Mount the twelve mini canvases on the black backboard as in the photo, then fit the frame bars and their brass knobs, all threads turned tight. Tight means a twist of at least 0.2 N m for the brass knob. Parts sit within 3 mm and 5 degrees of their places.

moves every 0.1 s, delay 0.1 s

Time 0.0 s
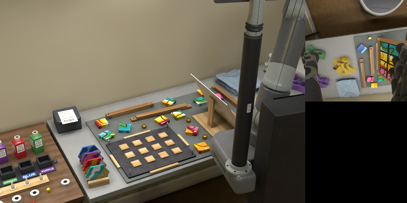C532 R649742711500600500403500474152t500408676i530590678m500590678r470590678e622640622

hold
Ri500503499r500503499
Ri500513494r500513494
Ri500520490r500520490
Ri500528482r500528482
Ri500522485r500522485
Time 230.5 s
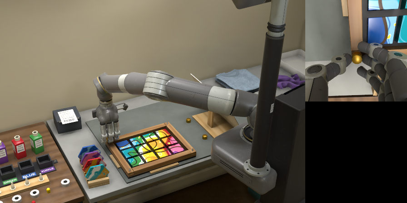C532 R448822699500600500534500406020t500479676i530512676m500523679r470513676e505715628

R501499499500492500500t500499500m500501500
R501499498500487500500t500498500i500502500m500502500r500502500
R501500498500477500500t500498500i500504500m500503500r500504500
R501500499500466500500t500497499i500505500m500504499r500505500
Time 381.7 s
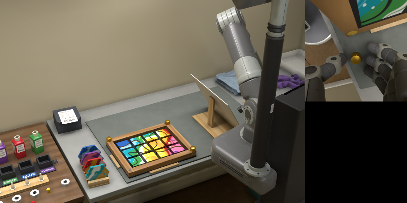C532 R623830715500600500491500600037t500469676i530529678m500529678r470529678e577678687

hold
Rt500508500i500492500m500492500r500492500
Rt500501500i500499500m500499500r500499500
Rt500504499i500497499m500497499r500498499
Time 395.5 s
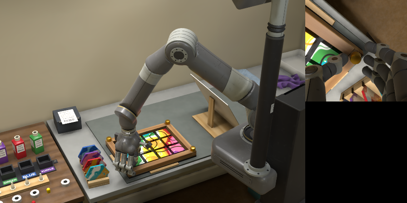C532 R475822644500600500454500411032t500471676i530526678m500526678r470526678e525671619

R501499500500444500500e506498520
R501499500500445500500
R501500500500445500500
R501501500499449500500
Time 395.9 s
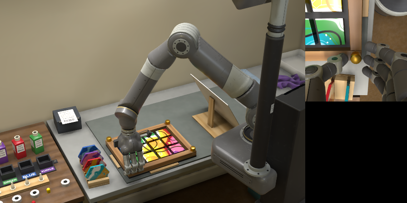C532 R475822644500600501548500412032t500471676i530526678m500526678r470526678e527670629

R501501500499458500500e507503528
R500500500500472500500e506503524
R500499501500488500500
hold
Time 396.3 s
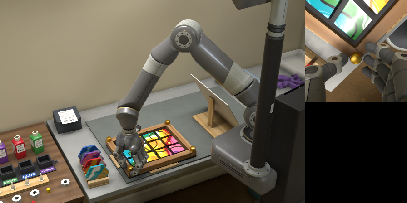C532 R475822644500600500591500458032t500471676i530526678m500526678r470526678e530671640

R500500499
hold
R500500500500501500500t500505500i500494500m500494500r500495500
R499500501500502500500
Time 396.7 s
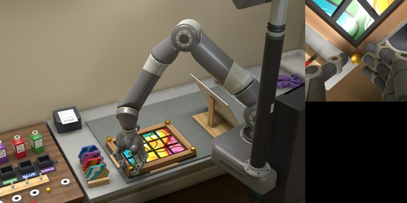C532 R475822644500600500592500460032t500471676i530526678m500526678r470526678e531671641

R499500501500506500500t500505500i500494500e501501505
R500500500500510500500t500505500i500495500m500499500r500495500
R500500501500518500500t500505500r500495500
R499500500500529500500t500503499i500498499m500497499r500499500
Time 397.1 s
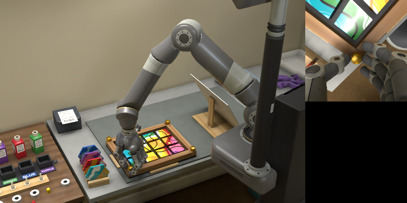C532 R475822644500600500588500452023t500476676i530519679m500522679r470521678e531671642

R499499500500540500500t500509496i500495497m500492497r500497498
R501499501500549500500t500515493i500492496m500488496r500494497
R501500501500555500500t500516493i500492497m500487496r500493497
R501500500500556500500t500516493
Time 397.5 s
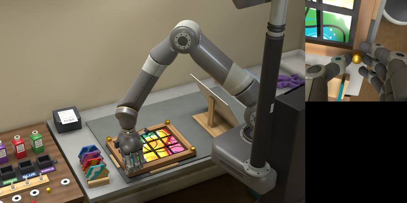C532 R474822644500600500546500411020t500480675i530514676m500523679r470516676e529671637

R502499499501556500500i500496499m500485495r500496499e495498475
R502499499501556500500t500515494m500484495
R501499498500556500500
R501499498500556500500i500499500e494502475
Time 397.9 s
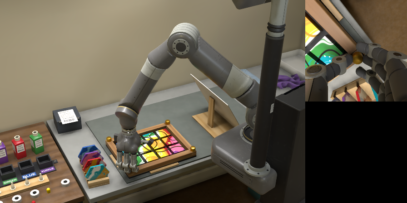C532 R475822645500600500461500408019t500481674i530508674m500523679r470510675e527670627

R500500498500557500500t500514495
R500500498500556500500t500513496
R500500498500556500500e494505473
R499500498500556500500t500512496i500501501m500484495r500501501
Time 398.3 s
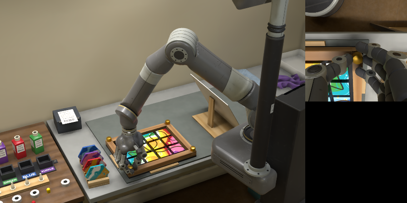C532 R475822644500600500408500461019t500481674i530507674m500523679r470510674e524671617

R499500498501556500500t500510496i500502501m500486495r500502501
R499500499501556500500t500508497i500503501m500488496r500503501
R499500499500556500500t500507497
R498500500500556501500t500506498i500502501r500503501e494513472
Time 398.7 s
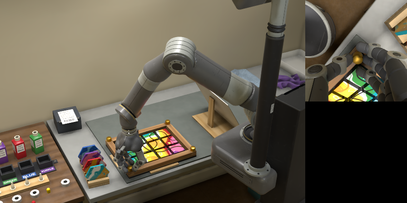C532 R475822643501600500417500555019t500481675i530509675m500523679r470511675e522674605

R498500500501556501500m500487496
R499500500501556500500r500501501
R499500500500556500500t500508497m500487496
R499500501500556500500i500499500m500486496r500499500
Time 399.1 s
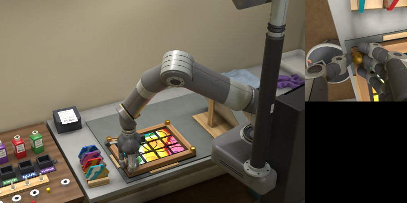C532 R475822643500600500489500599019t500480675i530511676m500523679r470514676e519680592

R499500501500556500500e496521473
R499500501501556500500m500487496
R500500501501556500500t500507498
R500500501500555500500i500501500
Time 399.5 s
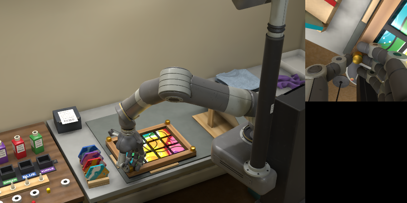C532 R474822643500600500561500579019t500480675i530510676m500523679r470513676e517689581

R500500501500553500500t500506498
R500500501500553500500m500488496r500501500e498524480
R501500501500554500500t500505498m500489496
R501500501500554500500m500488496
